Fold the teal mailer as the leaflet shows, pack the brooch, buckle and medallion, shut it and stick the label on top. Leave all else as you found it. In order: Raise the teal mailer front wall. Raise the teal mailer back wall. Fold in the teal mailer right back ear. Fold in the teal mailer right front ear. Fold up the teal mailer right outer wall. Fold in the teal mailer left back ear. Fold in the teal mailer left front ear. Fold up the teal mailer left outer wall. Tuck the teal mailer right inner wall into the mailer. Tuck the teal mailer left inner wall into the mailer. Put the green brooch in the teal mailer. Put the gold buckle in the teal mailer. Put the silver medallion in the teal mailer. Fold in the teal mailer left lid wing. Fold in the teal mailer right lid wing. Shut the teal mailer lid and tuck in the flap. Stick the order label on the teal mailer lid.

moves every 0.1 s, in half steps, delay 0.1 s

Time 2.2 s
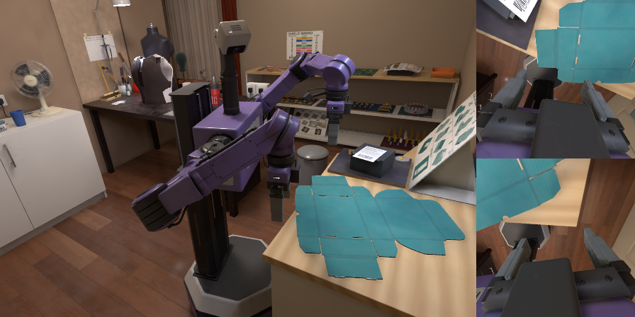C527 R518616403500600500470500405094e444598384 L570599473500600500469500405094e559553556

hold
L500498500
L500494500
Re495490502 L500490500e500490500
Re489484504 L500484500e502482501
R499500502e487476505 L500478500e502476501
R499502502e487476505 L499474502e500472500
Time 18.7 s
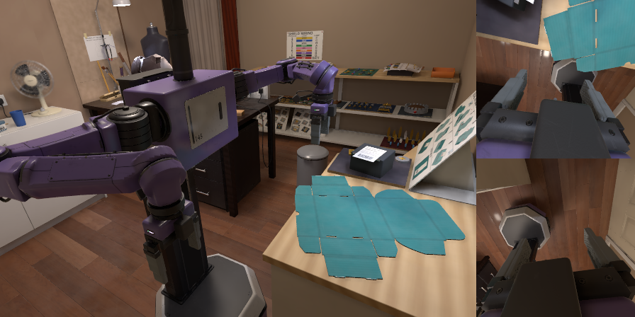C527 R459616360500600500448500414094e375560365 L563605487500600500448500415094e546557569

E585512
hold
hold
hold
hold
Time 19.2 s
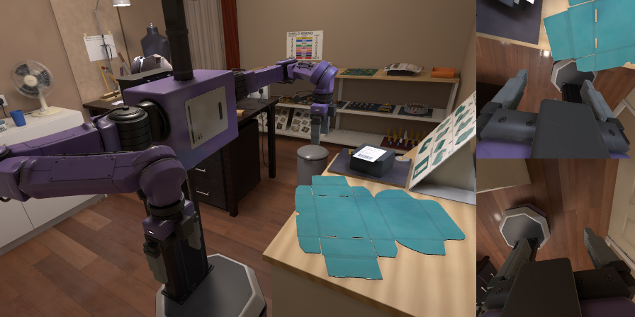C527 R459616360500600500448500414094e375560365 L563605487500600500448500415094e546557569

hold
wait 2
R542504507499496496500
R587508512498492494491
R620512518497488492500
R627514518497488491482
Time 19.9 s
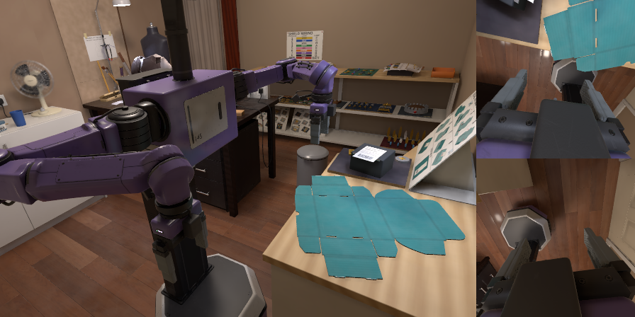C527 R468617361502600499451500413085e386561356 L562604487500600500448500415094e546557569

R625512518497488491500
R620510518496488489491
R621510520496488489500
R623512519496488489492
R625512518497488491500e614516486
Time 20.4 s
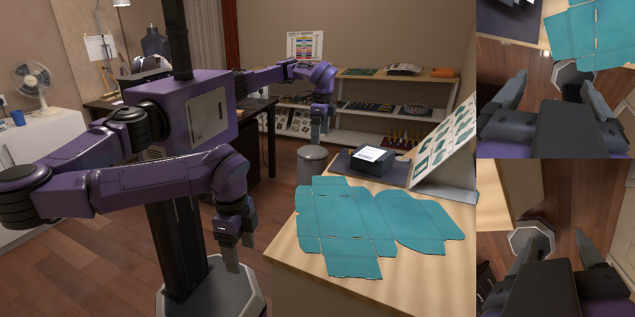C527 R497620365509600497460501408059e414564346 L563605487500600500448500415094e546557569

R625510518497488491491e608520494
R625510518496488489500e607520503
R623510519496488489491e603518511
R623512519496488489500e601516518
R623512519496488489491e600514525
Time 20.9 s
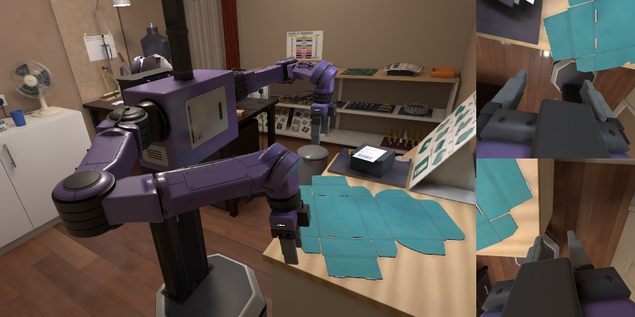C527 R526623369516599496469501405041e440568347 L563605487500600500448500415094e546557569

R624510516496488489500e600516533
R622510517496488489491e594520540
R622510517498490488500
R622512517498490488491
R622510517496488489500
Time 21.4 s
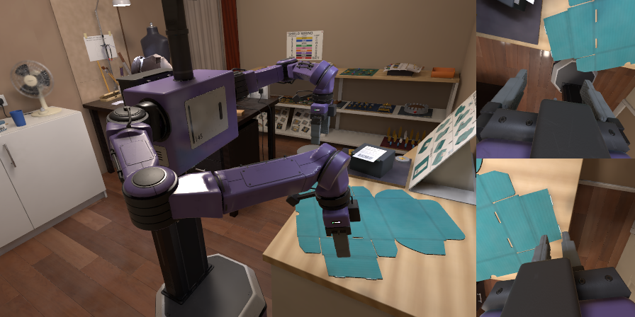C527 R555626373523597496478501402014e463571357 L563605487500600500448500415094e546557569

R620512516496488489493e588514571
R606522514497490491500e577522575
R586540510497492492495e565522573
R556564504e544526559
R530576500498498494500e524530538
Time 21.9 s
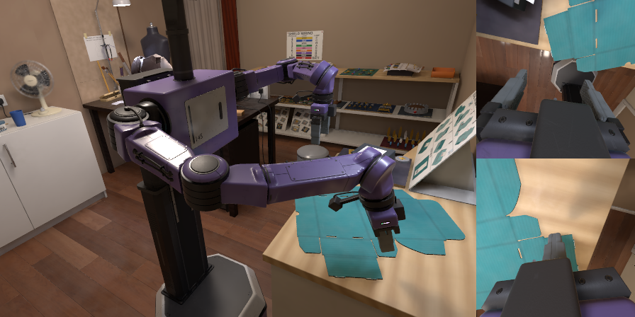C527 R579632377529596497486501401000e481576374 L563605487500600500448500415094e546557569

R512564498e507528521
R503538497
R502520499
R500514500
hold
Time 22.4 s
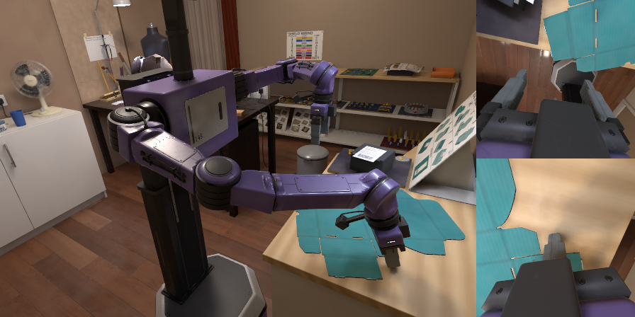C527 R582643377531595496487500401000e482580377 L563605487500600500448500415094e546557569

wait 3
R500500500
R499502498
R499504498
R499506498
hold
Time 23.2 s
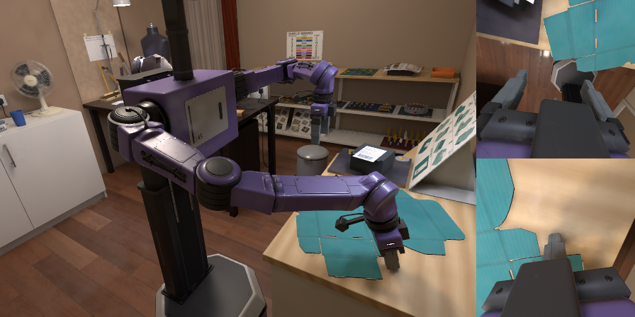C527 R582644377531595496487500401000e482580377 L563605487500600500448500415094e546557569

hold
hold
R485502501 L486512473501516489500
R473498503 L474522448501534478495
R465498502501504502500 L463530430501544472500
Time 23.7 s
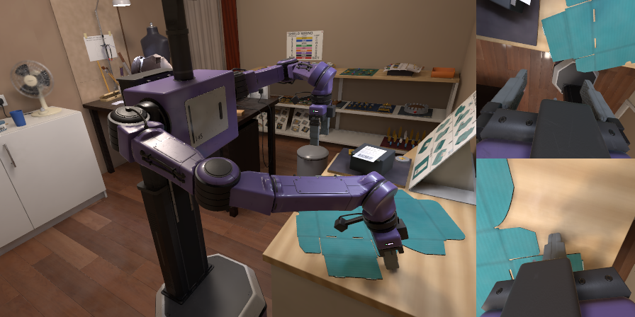C527 R580644377531595496487500401000e480580374 L561607483506600500440504420089e548557566

R463498498501508502500 L460528427498544471495
R460498499500514500500 L461530429498546471500
R453500504500520500500e462502462 L462532433498546471495e532514438
R444502504501522502500e457502462 L462532433498546471500e532520434
R440502504501522502500e458500464 L461530431498544471495e528522429
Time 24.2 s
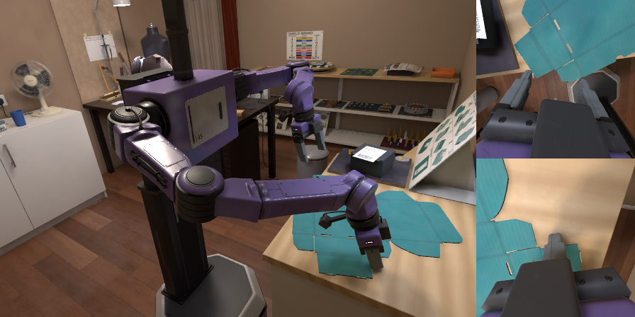C527 R570644377530595492475500403000e471580366 L552614466528596493418521446079e556559551

R440500504501522502500e459496466 L461530429498544471500e527520425
R438500504500522500500 L461530429498546471495e523520420
R441500508500522500500e473500478 L461530431500546470500e517524420
R440502510501522502500e466496476 L460530433500546470495e511528422
R441502512501522502500 L456530439503544472500e508528419
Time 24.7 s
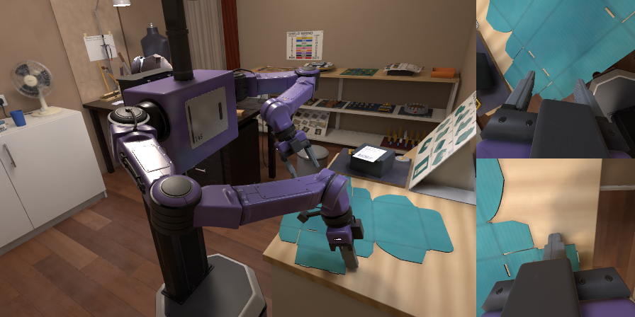C527 R556644379529595487458500409000e462579358 L543621450545587480411541478064e561564533

R443502511501522502500 L453530449507544470495
R453500512500518500500 L447528457510542469500
R465500508500514500500 L443528465513542470497
R479500505 L440526472515540469500e487514407
R492496503501504502500 L439526477517538469497e480518405
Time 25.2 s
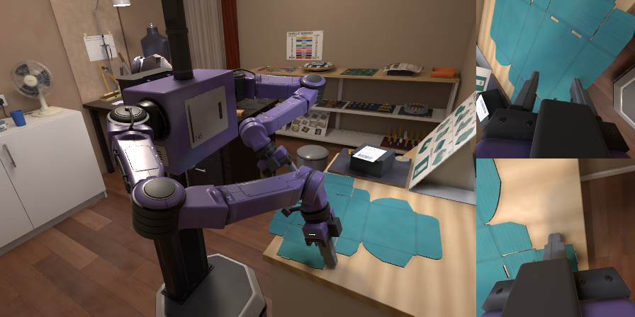C527 R546644381527595483446500416000e456577355 L530628440557577469423562512056e560568512

R502476499503502503500 L440528480517536471500e476522411
R507454496505506502500 L446532485517532475497
R502454495513520506500 L461540492511520483500
R499468496519536512510 L477546500506510492500
R497484497527546516506e517488507 L492534503
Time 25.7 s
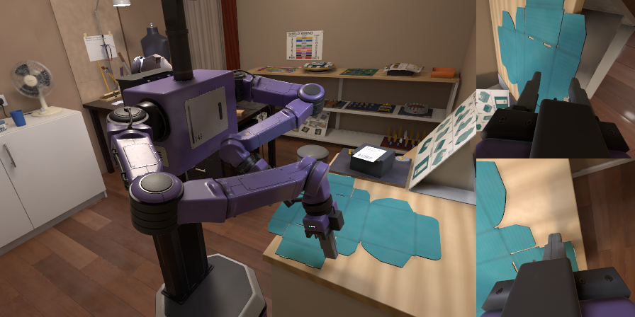C527 R546637380521597487436504423010e458573355 L519636437563569465440572534050e555573495

R496490495529550516497e513496506 L499516503
R494492496529550516500e510498505
R494494496529550516504e510496505
R494494494529550517500 L497500499
R494492494529550517500
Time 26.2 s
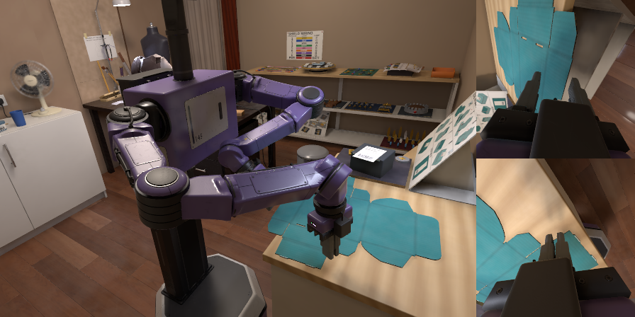C527 R545635379506600505410508457007e460572356 L519638437563569464440572535050e554574495

R494494494529550517500 L500500500
R494494496529550516504e497500499
R494494496529550516500
R492492496529550516500
R494492496529552516500e490504495
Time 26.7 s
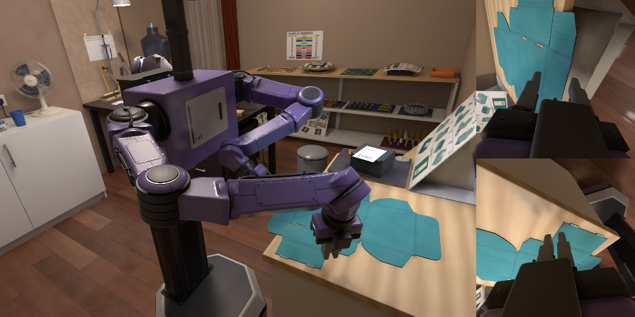C527 R543633378500596528400500498011e460571355 L519638437563569464440572535050e554574495

R494494494529552516504e487510494
R494494494529550517500e484514495
R492494496531550517500e480508492
R494492496531550515500
R492494494529552516504
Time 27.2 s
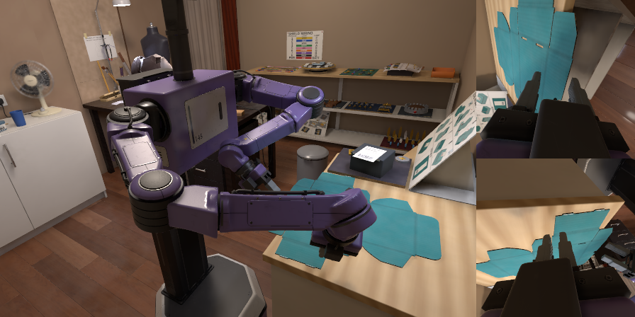C527 R542632377504587550409483537015e456573354 L519639437563569464440572535050e554574495

R492494494529550516500
R492494494529550517500e466512488
R494494496529550516500
R494494496529550516505
R494494496531550515500
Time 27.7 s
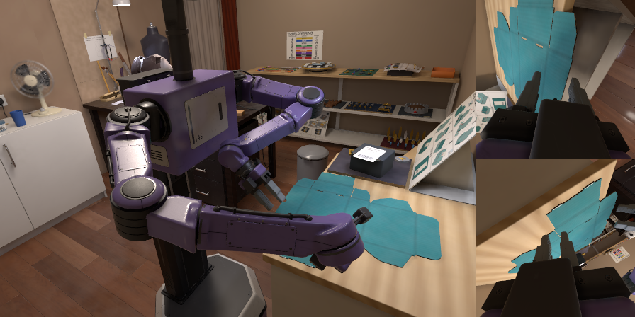C527 R540630376517574564434461564024e448575351 L519639437563569464440572535050e554574495

R494492494531550515500
R494492494529550517500
R492492494529550517504
R492492496529552516500e453484487 L500500500
R494494496528548514500e454476488
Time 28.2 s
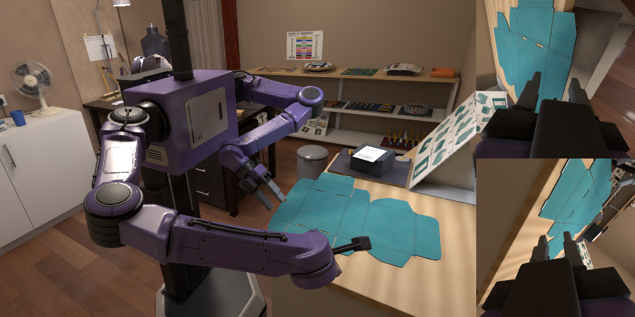C527 R539628374537561570469437571028e438574348 L519638437563569464440572535050e554574495

R497496497518532509500
R500498500510514505500
R500498500
R500500500500500500503
hold
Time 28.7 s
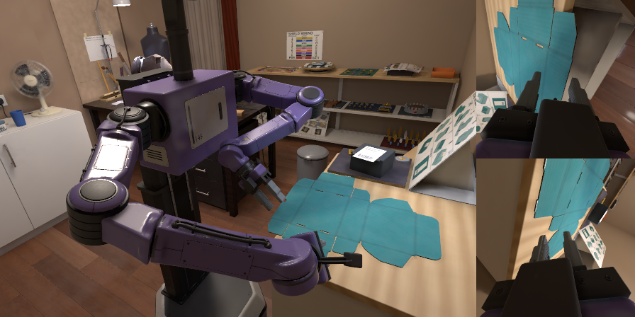C527 R538628374544557569483430569030e434572347 L519639437563569464440572535050e554574495

hold
hold
hold
hold
L503522503499498496500e498518501
L508540506496498493500
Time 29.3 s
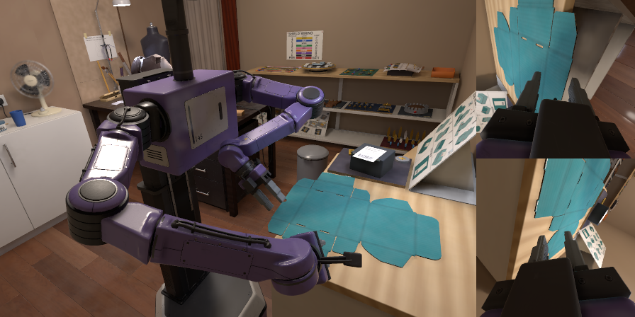C527 R538628374544557569482430569031e434572347 L519639437563569465440572534050e554575495

L514542504490498484500
L518526496488500477500
L520512491484500472500
L519502489483500470500e485532488
L518496492483500468500e486540496
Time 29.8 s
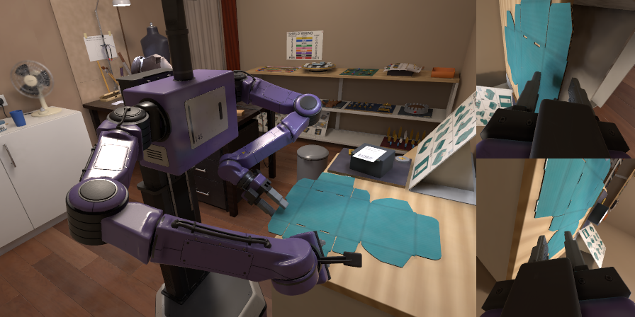C527 R538628374544557569482430569031e434572347 L523646437575553459454585525050e551581492

L516490492482500466500
L516488492482500466500
L514488493483500468497
L509492495488500479497
L502496499495500491460
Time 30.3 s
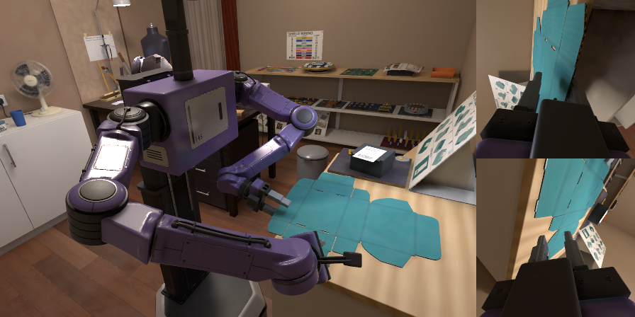C527 R538628374544557569482430569031e434572347 L527643435585527454477596513047e548592494

L500498500497502499460
L500500500500502500482
L499500498500500500500
hold
hold
